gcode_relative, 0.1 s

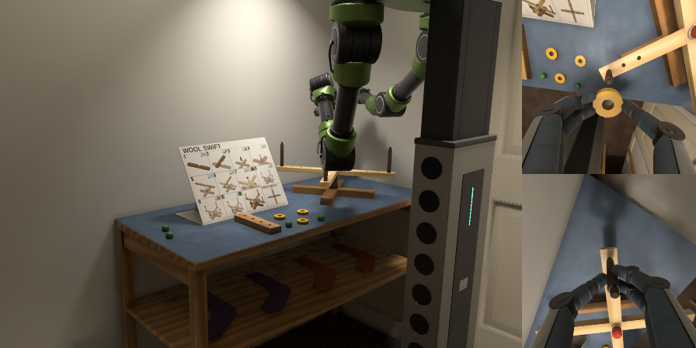R 717 -489 1015, -4 -2 -100, -84 -54 4, 5, tips 0 -10 146, 12 13 147, -12 13 147. L 433 -102 1066, 0 0 -100, 5 -100 0, 34, tips 0 26 145, 12 -26 146, -12 -25 147. Base. Camera -791 1313 1351, 74 -64 -21, -65 -76 0

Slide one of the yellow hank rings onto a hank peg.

T1 G91 G1 X0.1 Y0.0 Z-3.9 A0.0 B0.0 C0.0 S0.0
T2 G91 G1 X0.0 Y0.0 Z0.0 A0.0 B0.0 C0.0 S19.7
